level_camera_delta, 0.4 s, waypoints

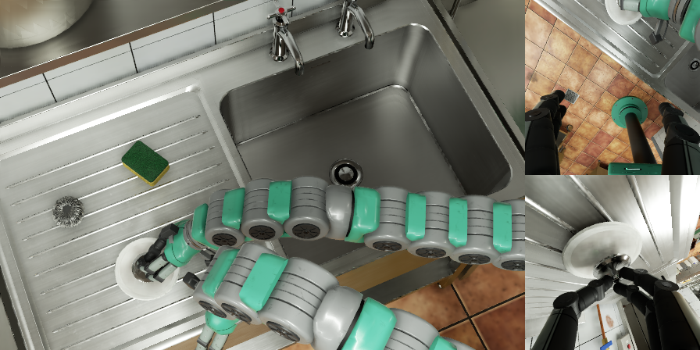R -209 1556 479, -66 75 -9, -18 -27 -95, 3, tips 0 -8 144, 12 18 146, -12 8 145. L -40 1377 317, 0 100 0, 57 0 82, 126, tips 0 75 145, 12 -74 147, -12 -74 147. Camera 1873, 1 92 39, 100 -1 0

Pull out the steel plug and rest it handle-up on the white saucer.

R497505500500500501497t500510496i500484494m500499500 L500500500500500500500
